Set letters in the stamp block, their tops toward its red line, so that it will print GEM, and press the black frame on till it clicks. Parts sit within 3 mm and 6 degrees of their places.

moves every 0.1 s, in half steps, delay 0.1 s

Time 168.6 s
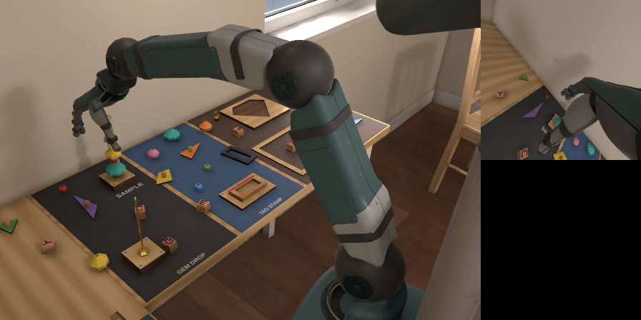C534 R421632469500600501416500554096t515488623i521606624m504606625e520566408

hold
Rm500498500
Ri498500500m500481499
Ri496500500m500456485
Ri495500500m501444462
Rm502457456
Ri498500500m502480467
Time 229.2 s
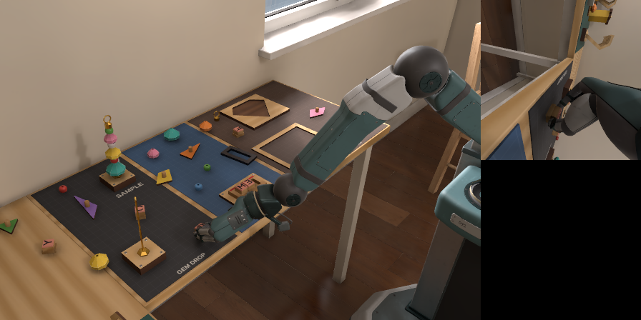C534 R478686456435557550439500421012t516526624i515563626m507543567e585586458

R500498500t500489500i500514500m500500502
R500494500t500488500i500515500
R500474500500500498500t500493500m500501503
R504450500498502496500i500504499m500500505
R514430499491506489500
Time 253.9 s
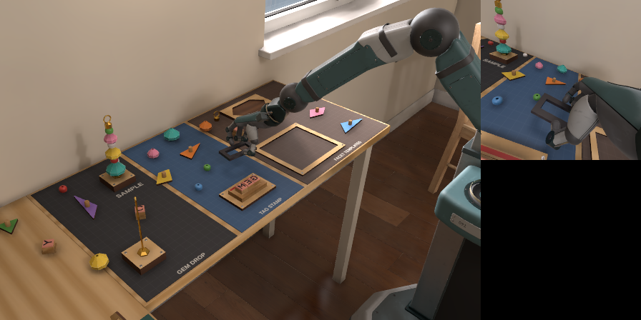C534 R499676522470592476437500578028t516517607i516577608m506545563e599577487

R527504372498480498500
R521514403498486500500
R512522435498490500500
R504516466
hold
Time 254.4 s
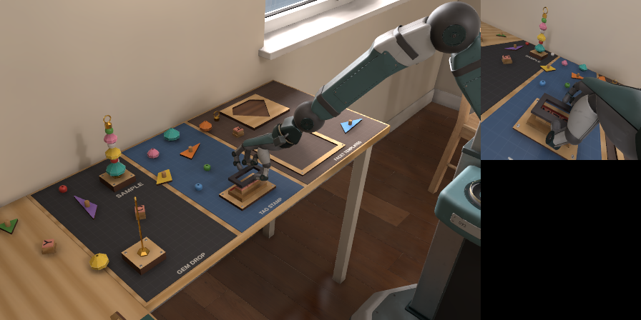C534 R505679497474593472427500568028t516517607i516577608m506545563e603571477

R500500496
hold
hold
R498504500
R498510500
R498512500500500502500
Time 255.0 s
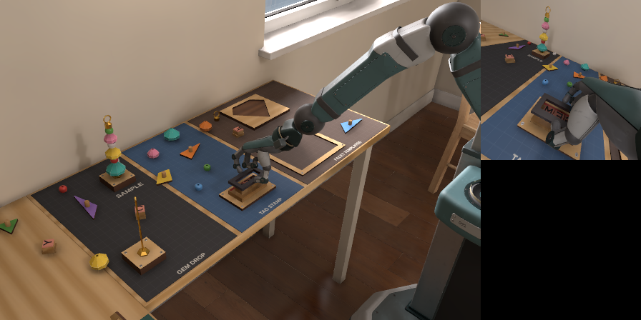C534 R505680497474592472427501568028t516517607i516577608m506545563e603571477

R500510500
R500510500
R502510502
R500510502
R500508500
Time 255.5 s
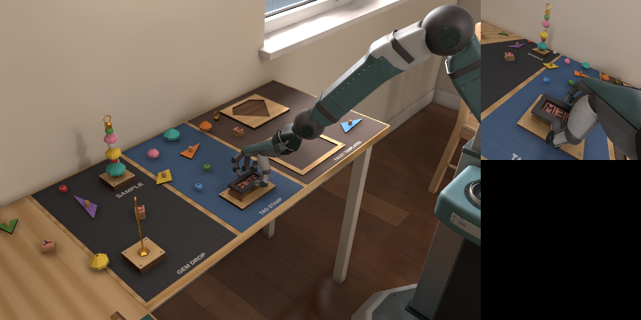C534 R505683497474592472427500569028t516517607i516577608m506545563e601573477

R500510500
R500510500
R500512500
R500512500
R502510500
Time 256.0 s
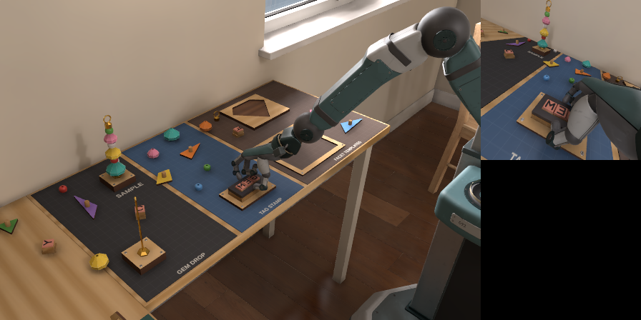C534 R504685497473592472427500569028t516517607i516577608m506545563e599574478

hold
hold
R500500500
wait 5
Rt499503499i500497499
R500500500t499500500i500499500
R500496500t500498501i500502501
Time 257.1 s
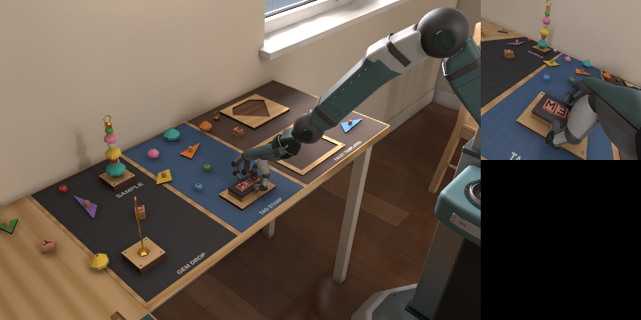C534 R504686497474592472427500569028t516517607i516577607m506545563e599574478

R500492500t499495503i499504504
R500488500500498494500t499495504m500500501
R500486500503494490500i499503503m500499505
Ri500501501m500500506
R500496500m500500506
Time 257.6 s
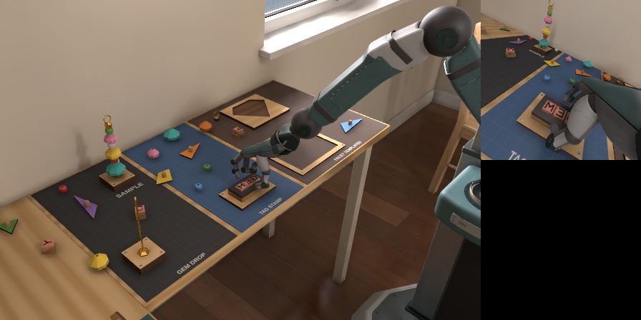C534 R505683497478594472425502567036t515512611i515581612m506544567e600573477

Rm500500506
Rm500499505
Rt501506495i501494496m500499504
Rt502512495i502488496
hold
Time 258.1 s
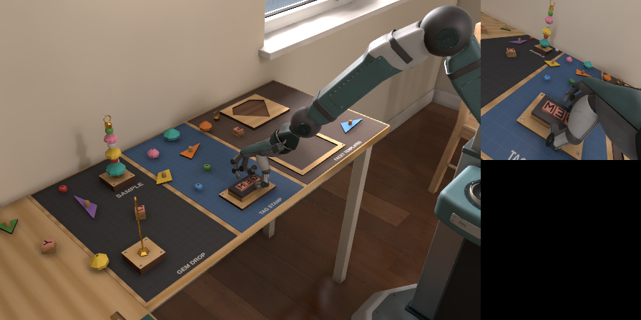C534 R505683497478594472425502567027t516517608i516576609m506544574e600573477

Rt500505499i500498498
Rt501510497i501491496m500500498
Rt500499500i500498500m500500501
Rt500499500m500500501
Rt500499500i500498500m500500501
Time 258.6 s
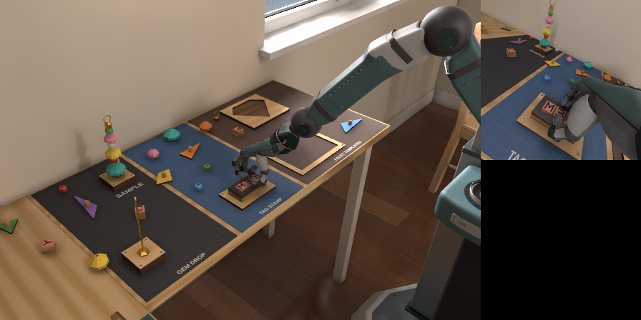C534 R505683497478594472425502567014t517526606i517567607m506543574e600573477

Rt501511496i502489495m500500497
R500504500t501501500i500501500m500500499
R500510500500500498500t500498501m500500501
R500512500m500500502
R500514500
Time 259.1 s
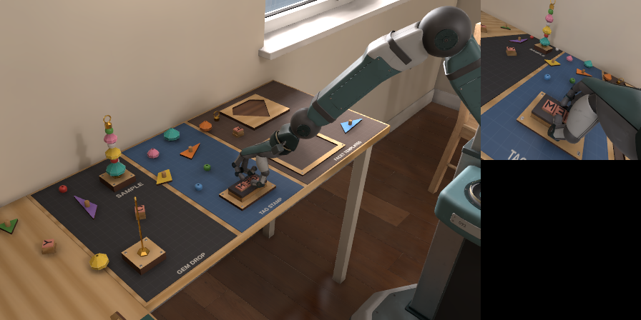C534 R505684497479594472425503566013t517527606i517567607m506543574e600573477

R500514500
R500516500
R500520500
R500524500i499501502
hold
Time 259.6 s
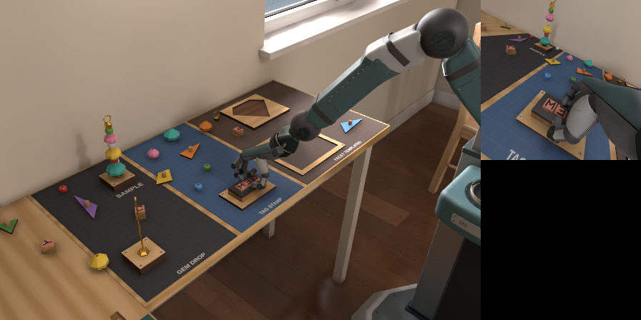C534 R504686497478594473425502566015t518525605i518568606m506543574e599574478

Rt499500502i499502503
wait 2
R500526498
R500530498i498503503
R500532496t498500502
R500534498i498504504
hold
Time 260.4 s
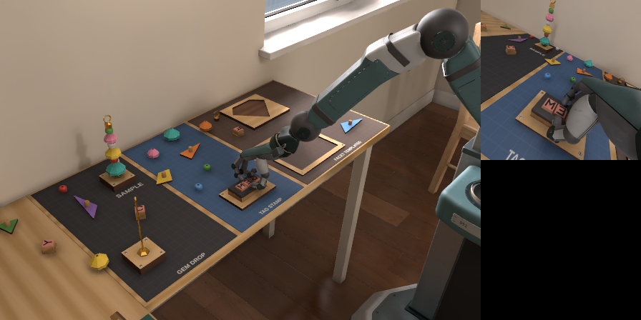C534 R504686497478594473425502566015t518525606i517568607m506543574e598574478

hold
R500512498t495488504i497517505
R500488498t494486504i496519504
R502458500t494484503i496521503
R501430508t499492500
R508418533502502500500t502500499i500498499
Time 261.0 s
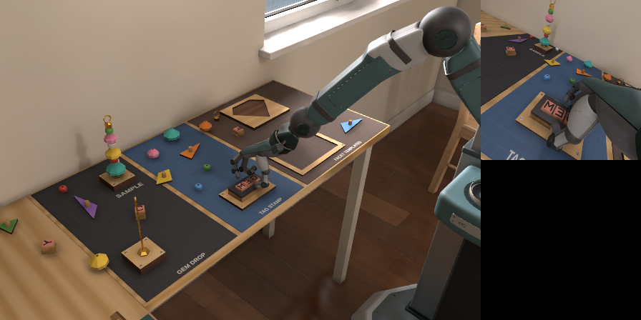C534 R505680498479594473425503567039t512511610i514587611m506543574e603571477

R512424559506504498500t503504499i501492499
R515432573508504497500i501492499
R517438575508504495500
R516452563
R511466547504502498500
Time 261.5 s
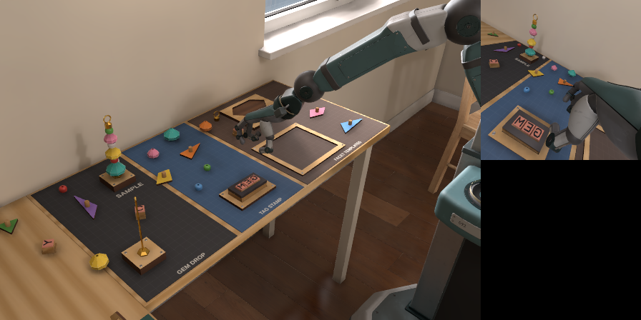C534 R508663512480596478427501569032t515514609i515580610m506543574e611567478

R506482524
hold
R500500502500500500500
hold
hold
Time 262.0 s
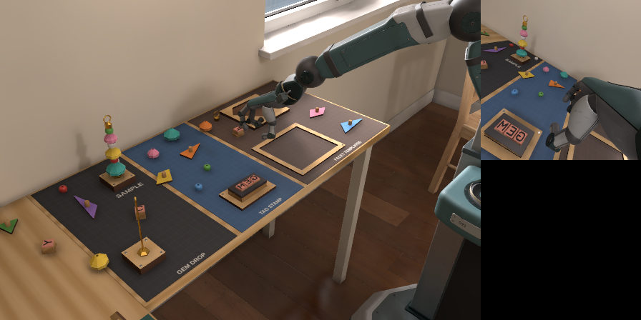C534 R509659518481596480428500570032t515514609i515580610m506543574e613566479

hold
hold
hold
hold
hold
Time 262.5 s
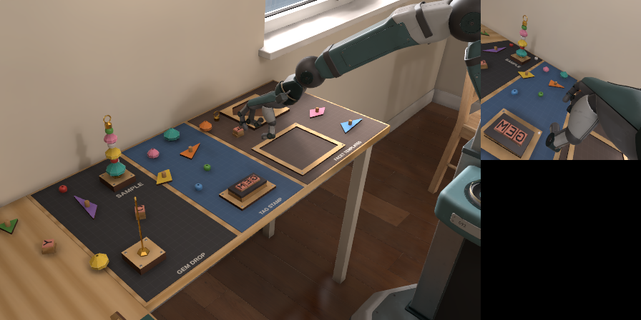C534 R509659518481596480428500570032t515514609i515580610m506543574e613566479

hold
hold
hold
hold
hold
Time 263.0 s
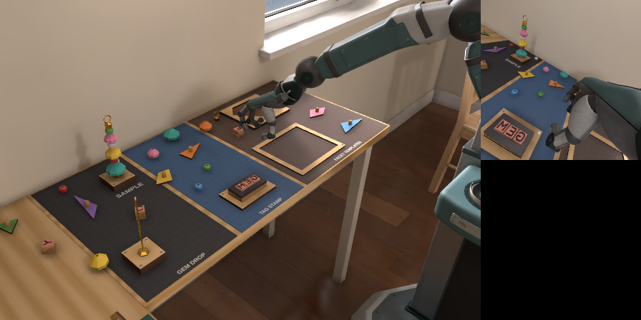C534 R509659518481596480428500570032t515514609i515580610m506543574e613566479

done
